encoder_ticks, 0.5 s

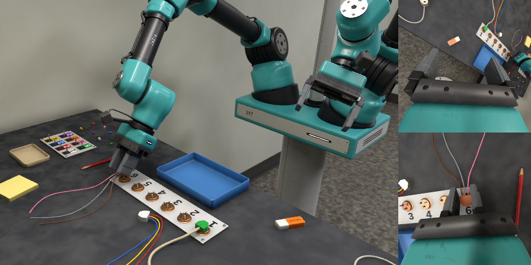R joints -8 58 78 107 -21 65, 779 -79 45, 61 1 -80, 1 -100 0, 24. L joints 1 12 125 80 -17 112, 515 293 233, 68 5 -73, 37 -89 28, 94. Camera 1229 626 515, -65 -64 -41, -71 71 3
1959,2710,2940,3263,1806,2791,24,2064,2184,3473,2963,1858,3326,94

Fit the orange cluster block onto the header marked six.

1960,2722,2937,3242,1809,2811,10,2064,2184,3472,2964,1858,3326,94
